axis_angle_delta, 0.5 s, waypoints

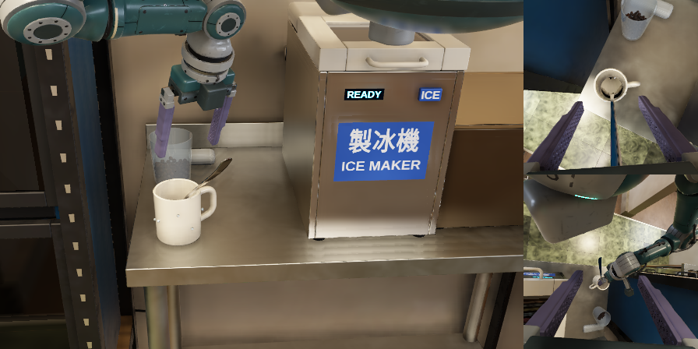R 256 68 534, -34 40 -85, 0 91 42, 80. L 294 233 189, 32 19 -93, 50 -87 -1, 80. Camera -544 209 560, 89 -10 -45, -10 -100 2

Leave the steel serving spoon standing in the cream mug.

left position: 0.5 0.3 6.8; rotation: 0.56 0.82 0.09 0.1
